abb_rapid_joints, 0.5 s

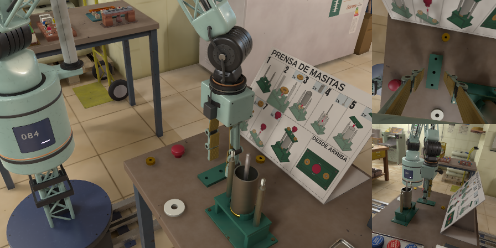R joints -34 43 102 0 36 122, 682 437 53, 0 0 -100, 100 4 0, 70. Torso joints 154. Camera 1270 -22 703, -71 41 -58, 51 86 -1
MoveAbsJ [-33.9,42.9,101.6,-0.4,35.6,122.0], vmax, fine, tool0;
g_MoveTo 69.7;
Set_torso [154.2];

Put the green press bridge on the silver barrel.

MoveAbsJ [-33.9,43.6,101.9,-0.4,34.5,121.7], vmax, fine, tool0;
